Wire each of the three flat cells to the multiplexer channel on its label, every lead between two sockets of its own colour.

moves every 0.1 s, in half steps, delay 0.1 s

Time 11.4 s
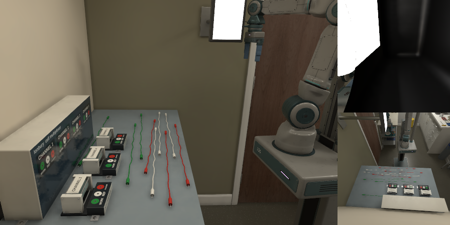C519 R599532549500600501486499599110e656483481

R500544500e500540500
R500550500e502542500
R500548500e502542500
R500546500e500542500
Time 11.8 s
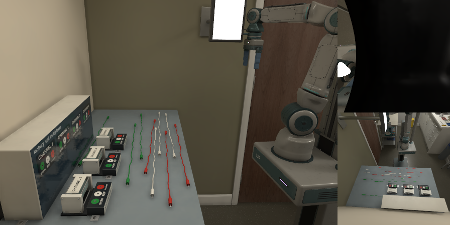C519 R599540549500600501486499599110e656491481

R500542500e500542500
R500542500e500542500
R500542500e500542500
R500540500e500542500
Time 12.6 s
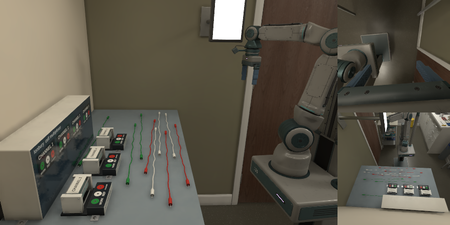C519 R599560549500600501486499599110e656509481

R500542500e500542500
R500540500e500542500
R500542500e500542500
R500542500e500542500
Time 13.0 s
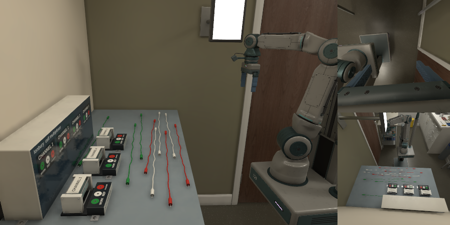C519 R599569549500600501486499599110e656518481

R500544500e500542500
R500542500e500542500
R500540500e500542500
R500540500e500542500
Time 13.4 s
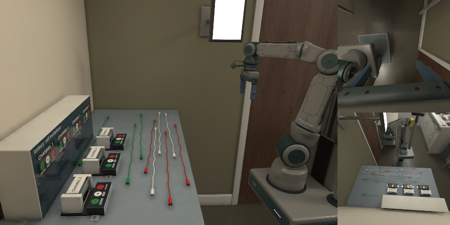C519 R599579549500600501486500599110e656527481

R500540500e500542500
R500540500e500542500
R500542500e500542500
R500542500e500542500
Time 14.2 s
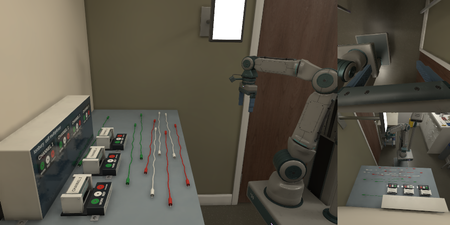C519 R599595549500600501486499599110e656545481

hold
hold
hold
hold
R494502498500498500500
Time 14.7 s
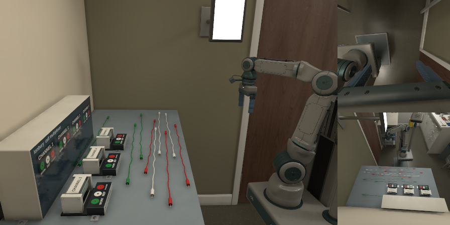C519 R599596549500600501486499599110e656546481

R470500489502488500500
R425500472504468500500
R376504444508446498500
R339512409508428498500e434488504
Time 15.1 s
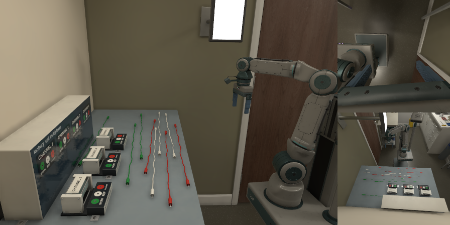C519 R588596545500600503470498595110e654546482

R318520368508412498500e418488497
R312534326506400498500
R329546286502394498500
R362556260496394496500
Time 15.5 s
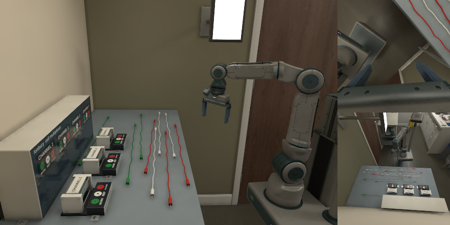C519 R550601514500600508417495556110e637544483

R404560257494400496500
R442558274492412496500
R476550309492430498500
R493536362492450498500
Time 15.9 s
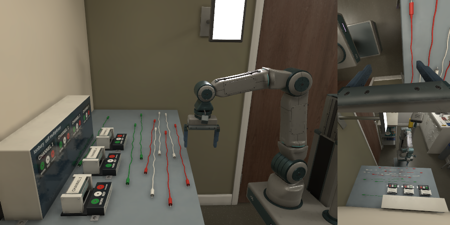C519 R532614464500600503401500490110e620544477

R501520422494472498500
R501508470496488500500
hold
hold
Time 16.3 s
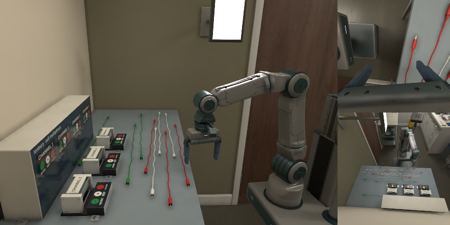C519 R532618450500600500404500471110e616545473

hold
hold
hold
B503500494
B512500479
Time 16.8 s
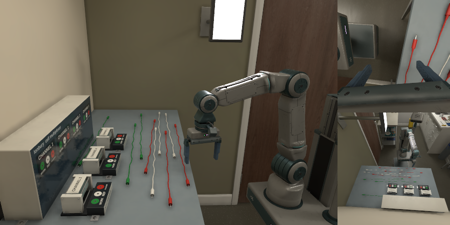C519 R532618450500600500404500471110e616545474

R498500502 B522499460
B529499447
B530498447
B525499457
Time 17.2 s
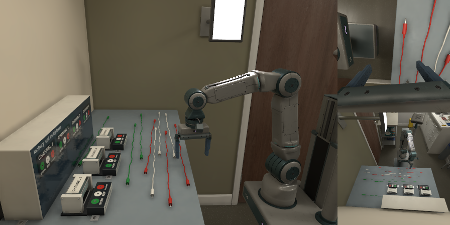C519 R521618461500600500402500481110e607545476

B514500475
B508500494
R504498498 B514500503
B530500503
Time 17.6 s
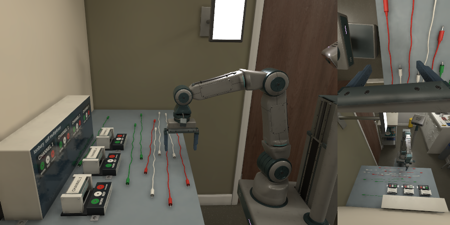C519 R512618472500600500401500490110e599545479

B544500501
B553500500
B555500500
B552500500
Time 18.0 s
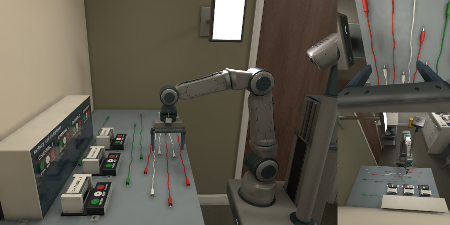C519 R496618471500600500401500489110e583545479

R500500500 B543500499
B529500499
B513500500
hold
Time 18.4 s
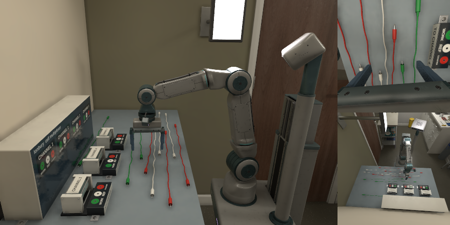C519 R476618472500600500401500489110e564545480

hold
hold
hold
hold
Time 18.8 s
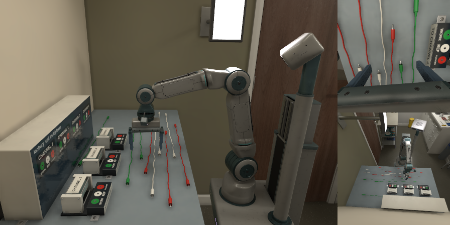C519 R476618472500600500401500489110e564545480

R500496500
R500486500e500486500
R500470500e500468500
R500456500e500458500
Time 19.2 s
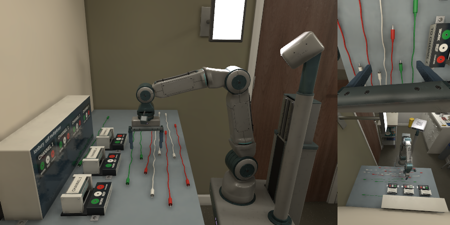C519 R476615472500600500401500489110e564544480

R500448500e502458500
R500452500e500458500
R500456500e500458500
R500460502e500458500
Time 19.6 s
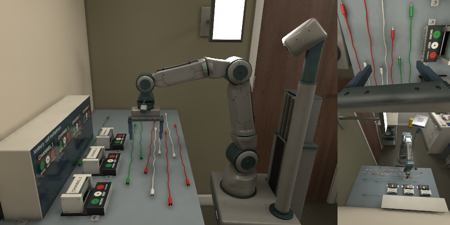C519 R476605472500600500401500489110e564535480

R500460500e500458500
R500462500e500458500
R500470500e498458500
R500484500e498472500
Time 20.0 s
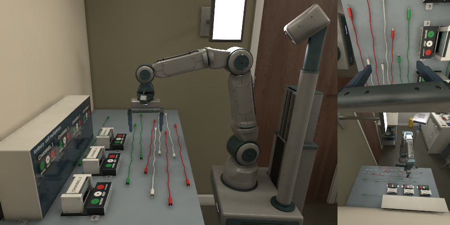C519 R476596472500600500401500489110e564526480

hold
hold
hold
hold
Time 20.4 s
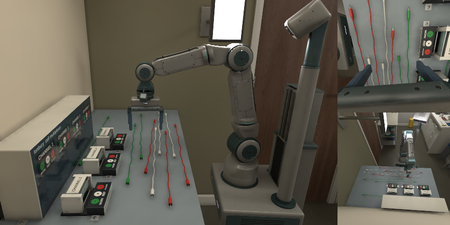C519 R476595472500600500401500489110e563522480

R494494488494500500500
R485494472486500498473
R472518451478500497500
R462544435472500497460
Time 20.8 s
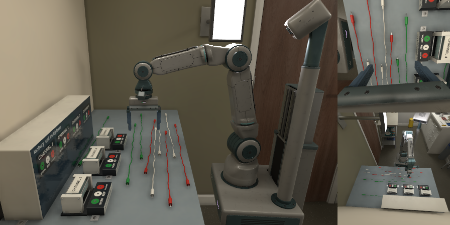C519 R474595468500600493401500489087e562523480

R453560423468500497460
R453564421466500497460
R458568425466500497477
R466568433468500497500
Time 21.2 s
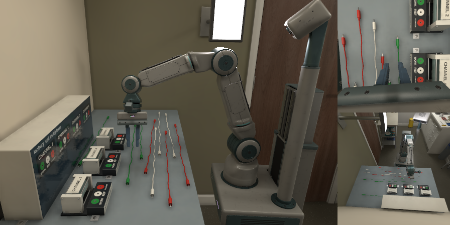C519 R465608452503595470401500489020e549526479

R480562453474500497500
R493550470480500499500
R500528488
R500510498496500500500
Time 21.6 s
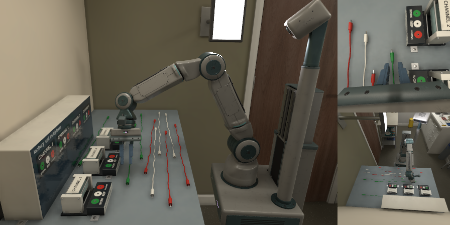C519 R461620443505589454401500489020e539531479

hold
hold
R506516488500502500500
R509536476
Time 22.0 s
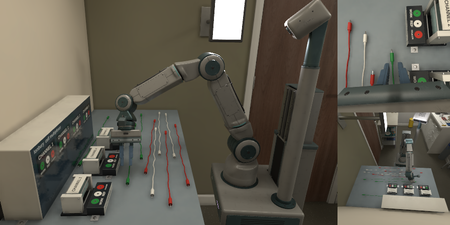C519 R461621443505588453401500489020e538531479

R509546472500502500500
R507544476
R505534484500502500500
R502524488500500500496
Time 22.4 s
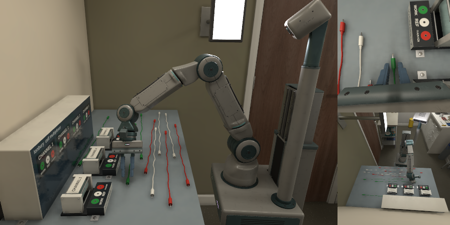C519 R463629438504588453400500490020e535532478

R500514494500500500500
R500508496
hold
hold
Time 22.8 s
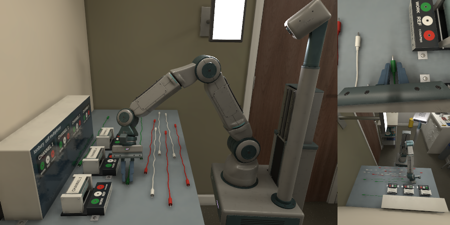C519 R463633436504588453400500491016e534533477

R500500500500500500484
hold
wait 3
R500498500
R500496500
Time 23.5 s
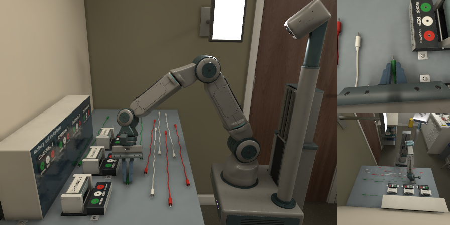C519 R463633436504588453400500491011e534533477

R496484500
R492468500
R486454500
R486450498
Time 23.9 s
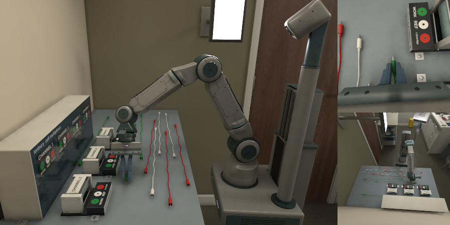C519 R462628436504588453400500491011e535533477

R490466498
hold
R500498500
hold
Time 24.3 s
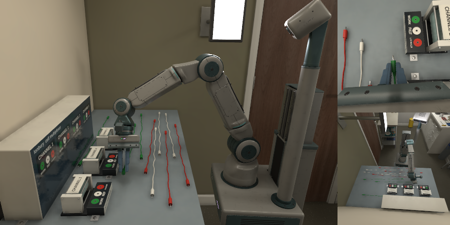C519 R460622436504588453400500491011e536532477

hold
hold
R498492500500508500500
R496482500500518500500
R494472500500528500500
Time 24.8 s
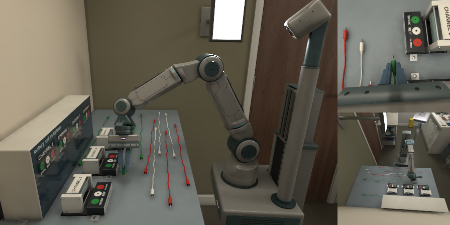C519 R460622436503588453400500493011e537532477

R488466498500532500500
R480466499500536500500
R472468497500536500500
R470472497500536500500
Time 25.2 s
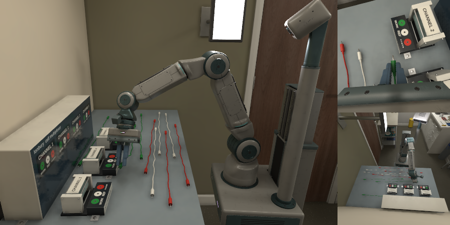C519 R457615435493588454401500516011e542529477

R468474499500538500500
R466474497500538502500
R466474497500536502500
R466476497500536500500
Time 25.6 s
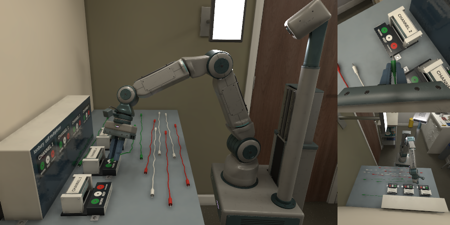C519 R450609435480588457410500543011e544528475

R466476499500538500500
R468476499500538500500e503502478
R468474499500536500500
R468476499502536500500
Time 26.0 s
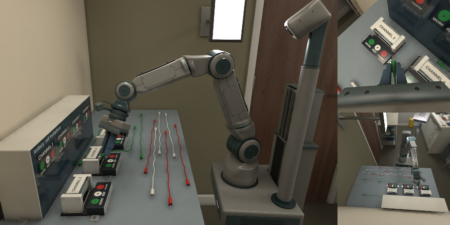C519 R443604435469588465425500566011e545529472

R466476499500538500500
R468476499500538500500
R468476501500536500500
R468476499500536500500
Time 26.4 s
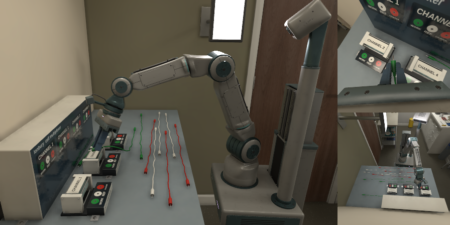C519 R436599434461589475446500584011e544530467

R468478499500538500500
R466484499500538500500
R462490501500536500500
R460496501500534500500
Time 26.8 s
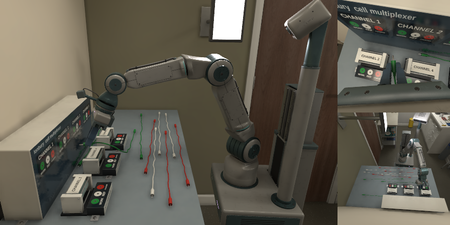C519 R429594434456589486471500596011e540533461

R460500501500532500500
R458506499500524500500
R458510499500512500500
R470508501500504502500
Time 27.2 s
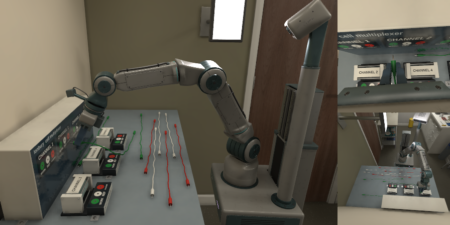C519 R420594434454589496493500600011e533538455

hold
hold
hold
hold
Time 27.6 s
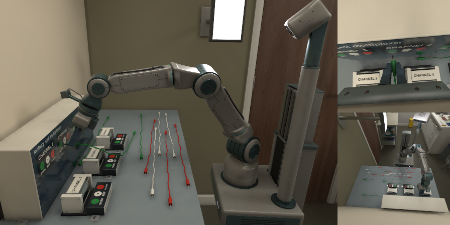C519 R416596434454589497495500600011e530541454

R496500498500502498500
R492502498
R490504500500502498500
R490500500
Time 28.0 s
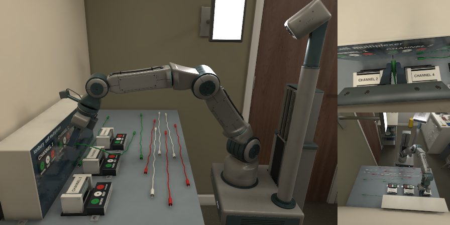C519 R415596434455589498496500600011e529542454

R488498500
R488500500
R490500500
R490500498
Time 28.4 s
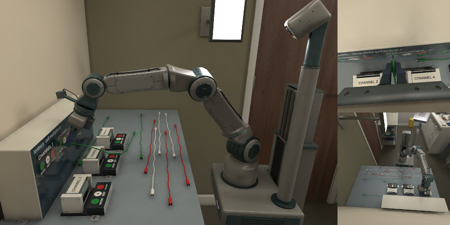C519 R413596434455589498496500600011e526544453

R488500498
R486500498
R486500498
R484500499500500502500
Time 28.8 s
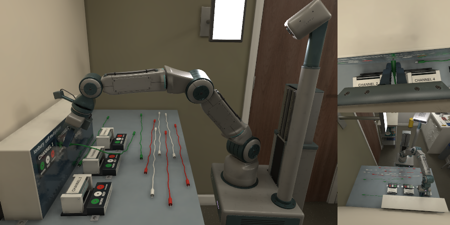C519 R411596434455589498496500600011e524546453

R482500499
R480500499500500502500
R480500499
R474500497
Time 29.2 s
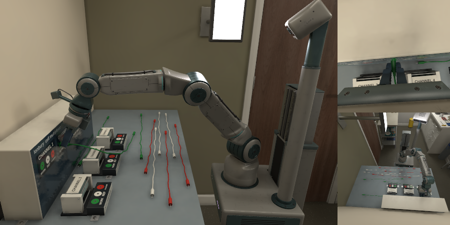C519 R410596434457590499496500600011e521548453

R496502500500500500500
R498502500
hold
hold
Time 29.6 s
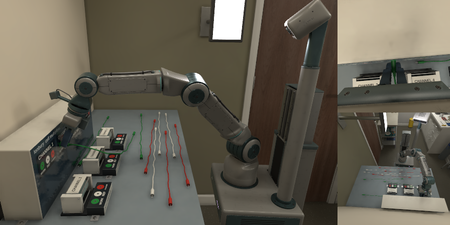C519 R410596434458591499496500600011e521548453

hold
hold
R500502500
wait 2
R500502500500500500510
